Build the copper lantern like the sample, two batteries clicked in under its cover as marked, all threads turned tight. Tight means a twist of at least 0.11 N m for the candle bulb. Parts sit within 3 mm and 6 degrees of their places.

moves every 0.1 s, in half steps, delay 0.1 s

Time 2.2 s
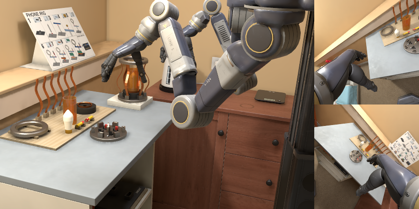C519 R524578616500600500400500508096t515488623i521606624m504606625r487607622l472604602e586593608 L480578541500600500600500492096t515512623i521394624m504394625r487393622l472396602e529587496

R503526497e500528500 L501526497e500528500
R501540497e499540498 L503540497e500540500
R501544497e501544496 L503544497e501544497
R501540497e499540498 L501540497e500540500
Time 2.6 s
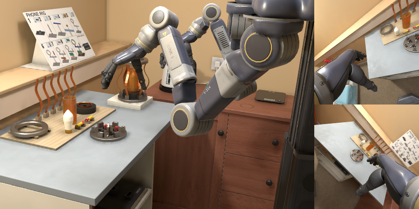C519 R524585616500600500400500508096t515488623i521606624m504606625r487607622l472604602e586598608 L480584541500600500600500492096t515512623i521394624m504394625r487393622l472396602e529592496

R501528497e499532509 L501528497e497532503
Re499514511 L503512497e497516503
hold
R503498497
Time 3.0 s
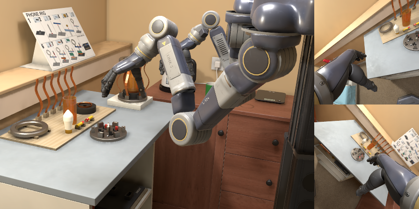C519 R524589616500600500400500508096t515488623i521606624m504606625r487607622l472604602e586605609 L480590541500600500600500492096t515512623i521394624m504394625r487393622l472396602e529599496

L501500497
hold
B500499499
B504495493
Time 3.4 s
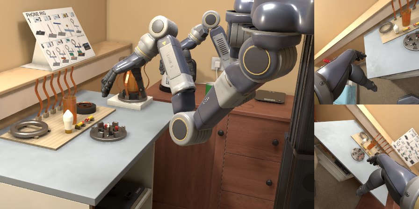C519 R525589616500600500400500508096t515488623i521606624m504606625r487607622l472604602e586605609 L480590541500600500600500492096t515512623i521394624m504394625r487393622l472396602e529599496

B511487482
B518477469
B524467457
B529459447
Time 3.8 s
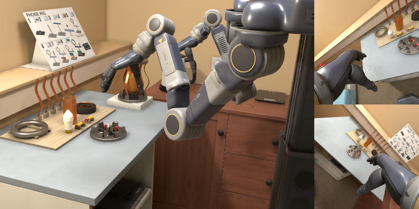C519 R527589627500600501401500515096t515488623i521606624m504606625r487607622l472604602e588605614 L477589555500600500599500485096t515512623i521394624m504394625r487393622l472396602e524599505

B532454440
B534450435
B536449433
B535450434
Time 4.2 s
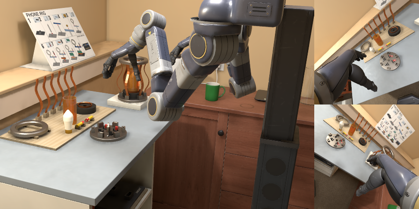C519 R537590661501600500406500534096t515488623i521606624m504606625r487607622l472604602e594605635 L474590600500600500594500466096t515512623i521394624m504394625r487393622l472396602e512599539

B533452437
B530456442
B527463450
B521471461
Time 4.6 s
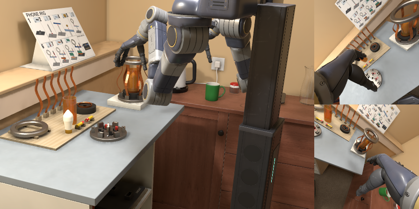C519 R554590691500600500414500551096t515488623i521606624m504606625r487607622l472604602e605605655 L481590643500600499586500449096t515512623i521394624m504394625r487393622l472396602e506599577

B515480473
B508490486
hold
hold
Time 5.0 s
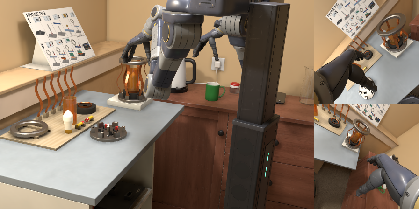C519 R562590701500600500418500557096t515488623i521606624m504606625r487607622l472604602e611605663 L485590658500600499582500443096t515512623i521394624m504394625r487393622l472396602e506599594

hold
hold
hold
hold
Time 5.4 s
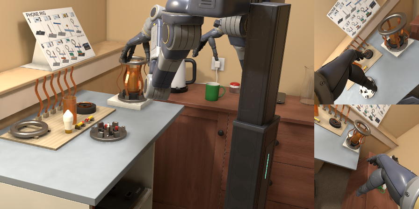C519 R561589700500600500418500557096t515488623i521606624m504606625r487607622l472604602e611605663 L485590657500600500582500443096t515512623i521394624m504394625r487393622l472396602e506599594

hold
hold
hold
hold
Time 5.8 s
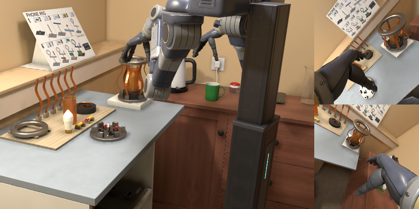C519 R561590700500600500418500557096t515488623i521606624m504606625r487607622l472604602e611605663 L485590657500600500582500443096t515512623i521394624m504394625r487393622l472396602e506599594

hold
hold
hold
hold
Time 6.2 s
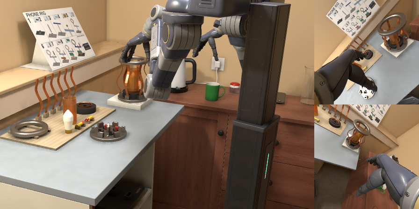C519 R561590701500600500418500557096t515488623i521606624m504606625r487607622l472604602e611605663 L485590658500600500582500443096t515512623i521394624m504394625r487393622l472396602e506599594

hold
Rm500499500
Ri498500500m500485500r500492501l500499501
Ri496500500m500453485r500462496l502480507
Ri495500500m501445465r502437471l505448498
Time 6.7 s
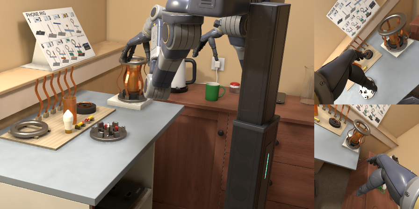C519 R561590700500600500418500557096t515488623i521606624m504602625r487605622l472604602e611605663 L485590657500600500582500443096t515512623i521394624m504394625r487393622l472396602e506599594

Rm502459453r502447450l507438471
Ri498500500m502483464r502474452l505459452
Rm501495483r501496473l502486462
Rl500500483
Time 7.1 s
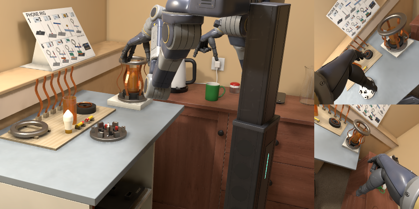C519 R561590700500600500418500557072t515488623i516604624m506545580r489540576l479538578e611605663 L485590657500600500582500443096t515512623i521394624m504394625r487393622l472396602e506599594

Rm500499499
Rt500508501i500492501r500500499l501501498 L496492487
Rt500512501i500489501r500500499 L486478469501498502500e516500503
Rt500513501i500487501 L476464451503496501500e557500515
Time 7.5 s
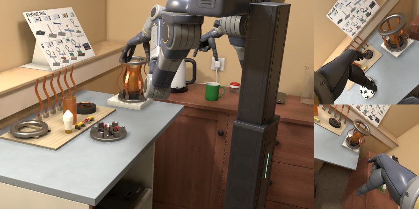C519 R561590700500600500418500557069t515490624i515603624m506543575r490540567l479538561e611605663 L484589657500600500582500443096t515512623i521394624m504394625r487393622l472396602e505599594

Rt500513500i500487500l500500499 L470456434503496501500e582492526
Rt500513500i500486500 L466450421501494504500e577480532
Rt500513500i500488500 L459446412499492504500e565466540
Rt500512500i500488500 L455446405499492504500e548454545
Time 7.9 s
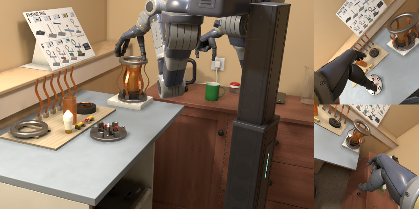C519 R561590700500600500418500557042t515507624i516585625m506543575r490540566l479539560e611605663 L478580644499600502584502446096t515512623i521394624m504394625r487393622l472396602e520597599

Rt500509500i500495500 L454448403499494504500e530446547
R490494495t500502500i500495500 L454452401501494504500e511438547
R465482490501498502500t500502500 L451454400501492504500e495432550
R437470487t500500499e503468560 L448460397500492506500e491420551
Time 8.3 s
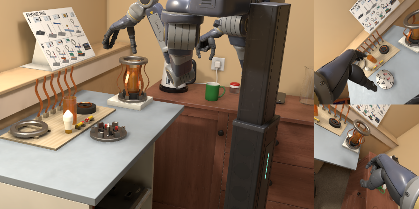C519 R560589700500600500418500557026t515518624i516575625m506543575r490540566l479539560e611604664 L468569623496600503587505451096t515512623i521394624m504394625r487393622l472396602e527585609

R410462483501498504500t501510498i501490498m500500498r500500498l500500499e517438587 L447468395500492506500e491406549
R392458478502496506500t500501500i500499500m500501500r500500499l501500500e520408603 L445476396502490506500e485394545
R387462475502496506500t500508500i500493499m500500498r500500499l500500499e505390608 L440486398500490506500e474384538
R386472474502498506500t499497501i499505501m500500501r500500501l500500501e477394598 L432496400500488506500e466382526
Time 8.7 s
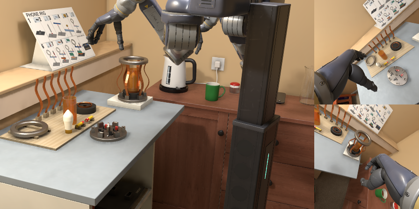C519 R542582697498600501416498555017t516523623i516568624m506543573r490540565l479539559e613591682 L457562601493600504590508457096t515512623i521394624m504394625r487393622l472396602e524565620

R388484473502498506500e439428577 L424508409498484507500e447408513
R393496467502496506500e415468555 L423514411498484507500e422452498
R406514448502496506500e412488535 L433516402501484508500e401476488
R422530426501496504500e416498521 L450514392501484508500e394478477
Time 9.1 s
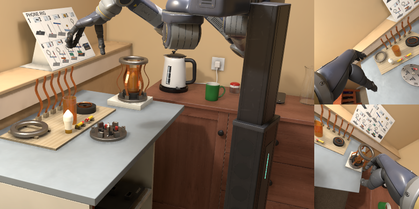C519 R517578691495600502415495552022t515521624i515573625m506543574r490540566l478539560e601574700 L441564581489599502593511466096t515512623i521394624m504394625r487393622l472396602e511545623

R439538408503496501500e413506511 L473510383502486506500e392474465
R454544397503496501500e408510500 L487510380502486506500e389472454
R463546390503496501500e405512493 L489516382502488506500e393476442
R467548391502496499500e398512484 L490524385501488504500e396482431
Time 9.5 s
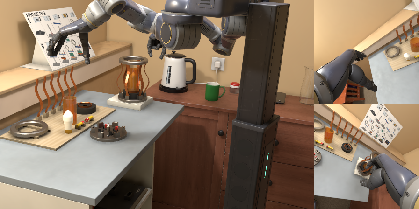C519 R502587672494600503413493550023t515521624i515573625m506543574r490540566l478539560e581574703 L434567557484599502596516476096t515512623i521394624m504394625r487393622l472396602e487539615

R471550390502496499500e395514473 L491532387503488501500e401490421
R471550392502496499500e395516462 L490534392503490503500e411496413
R466550393502496499500e398518451 L493532399501490504500e427502416
R459552398502496499500e404516443 L496530415501490502500e448506429
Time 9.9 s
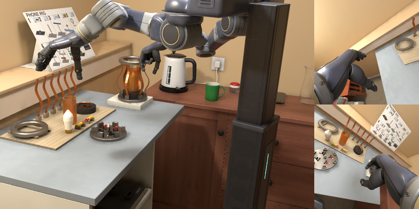C519 R495598648494600505412493547023t515521624i515573625m506543574r490540566l478539560e558577697 L431574532482598503597518485096t515512623i521394624m504394625r487393622l472396602e464536597

R448552405502494499500e415514439 L498522442501494502500
R437548422e431510442 L500510466501496502500
R423542449501494502500e450502455 L503502489
R408538475499494504500e467500469
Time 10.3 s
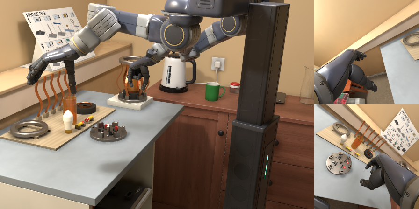C519 R483609627495600506411493544023t515521624i515573625m506543574r490540566l478539560e538580683 L430579518480598503597520490096t515512623i521394624m504394625r487393622l472396602e456537584

R398540495497494505500e481508473 L505498503498500501500
R393546507497494505500e484506476
R394554511500494506500e480500477
R396558510500494506500e476498472
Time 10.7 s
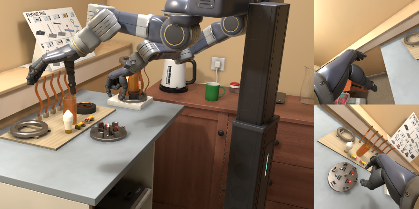C519 R461620624493600506409491540023t515521624i515573625m506543574r490540566l478539560e532581676 L430579518480598502597520490096t515512623i521394624m504394625r487393622l472396602e456537584

R400564509498494507500e474500464
R404566510498496507500e472498459
R413562511500496506500
R426554511499496504500
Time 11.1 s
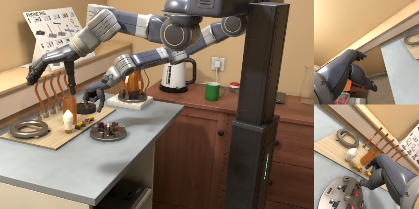C519 R438634625490599506408488536023t515521624i515573625m506543574r490540566l478539560e526580667 L430579518480598502597520490096t515512623i521394624m504394625r487393622l472396602e456537584

R448540508
R468522506497498505500
hold
hold
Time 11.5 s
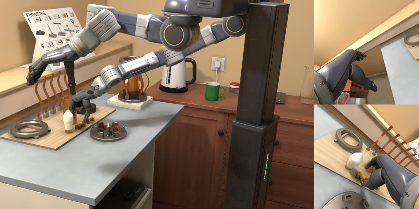C519 R426644626488599505407487534023t515521624i515573625m506543574r490540566l478539560e521580658 L430579518480598502597520490096t515512623i521394624m504394625r487393622l472396602e456537584

hold
hold
hold
hold
hold
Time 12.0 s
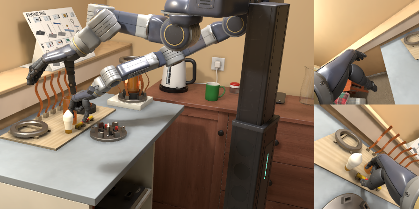C519 R425644626487599505407486534023t515521624i515573625m506543574r490540566l478539560e521580658 L430579518480598502597520490096t515512623i521394624m504394625r487393622l472396602e456537584

R503498503 L505498503
R504500505 L508498504
hold
R505498503
L503498501
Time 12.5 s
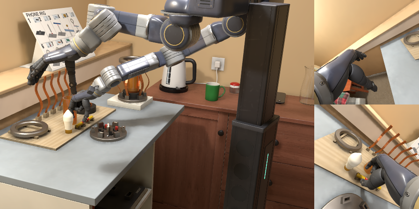C519 R425644626487599505407486534023t515521624i515573625m506543574r490540566l478539560e522580659 L431579518480598502597520490096t515512623i521394624m504394625r487393622l472396602e456537584

hold
R504506499t500506500i500495500
R506520498500502500500
R508530498i500495500
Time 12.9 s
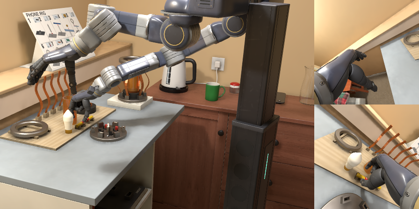C519 R426645627487599505407486534021t515522624i515572625m506543574r490540566l478539560e522581659 L431579518480598502597520490096t515512623i521394624m504394625r487393622l472396602e456537584

R506530498t500504500i500495500
R504524501t500504500i500495500
Rt500504500i500495500
Rt500504500i500495500
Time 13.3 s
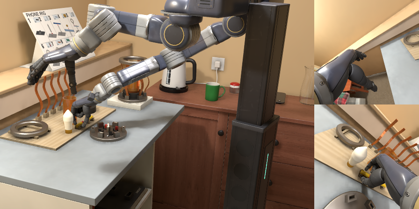C519 R426651626487599505407486535011t515528624i516566626m506543574r490540566l478539560e522583656 L431579518480598502597520490096t515512623i521394624m504394625r487393622l472396602e456537584

Rt500504500i500495500
Rt500504500i500494500
Rt500504500i501494500
Rt500504500i500497500
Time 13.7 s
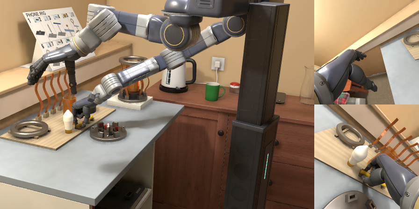C519 R426652626487599505407486535004t515533624i516560626m506543574r490540566l478539560e522583656 L431579518480598502597520490096t515512623i521394624m504394625r487393622l472396602e456537584

Rt501504499i501494498l500500499
Rt501509497i502489496m500500497r500500497l501500498
Rt502514495i503485494l501500497
Rm500500497r500500497
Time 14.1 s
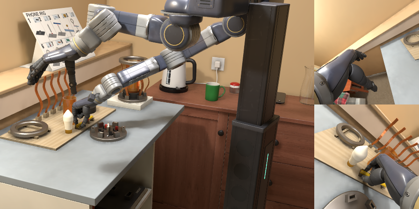C519 R426652626487599505407486535002t515534625i516558626m506543574r490540565l479539559e522583656 L431579518480598502597520490096t515512623i521394624m504394625r487393622l472396602e456537584

Rt501515495i502485494m500500497r500500497l501500497
Ri502485495m500500497r500500497
Rt501512496i502487496m500500497r500500497l501501498
Rt501506498i501493498m500500497r500500497l500500498
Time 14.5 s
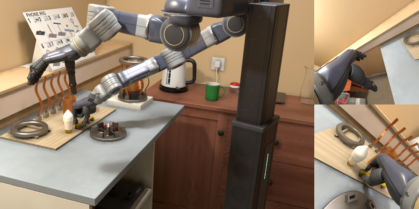C519 R426652626487599505407486535001t515535624i516557625m506544570r490540561l479539556e522583656 L431579518480598502597520490096t515512623i521394624m504394625r487393622l472396602e456537584

R502488499m500500497l500500498
R502478499m500500497r500501498l500501498
R503474501m500501498l500501499
R505478503e492488507
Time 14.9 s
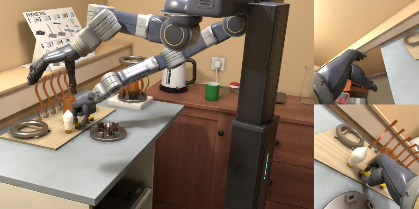C519 R426650626487599505407486535002t515533624i516557626m506544566r490540558l479540553e522582657 L431579518480598502597520490096t515512623i521394624m504394625r487393622l472396602e456537584

R503486503r499502500l500501500
R503494501
hold
hold
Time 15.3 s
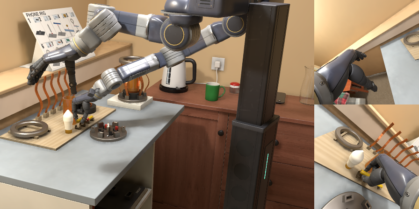C519 R426647626487599505407486535003t515533624i516557626m506545565r490542558l478541553e522581658 L431579518480598502597520490096t515512623i521394624m504394625r487393622l472396602e456537584

R525488494495502485500
R551478488488502468500
R574472481481500456500t501508498
R586474474479498448500t501510497i501491497m500500499r500500499l500500499
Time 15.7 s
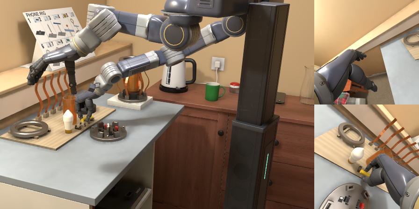C519 R434644624503600499407503537003t515533624i516557626m506545565r490542558l478541553e522580660 L431579518480598502597520490096t515512623i521394624m504394625r487393622l472396602e456537584

R577488473481500454500t502511497i502490497
R558508479485504467500t502513497i502488496m500500498r500501498
R534522489492504482500t502514496i502487495e498502494
R514526498t501509498i501491497l500501499
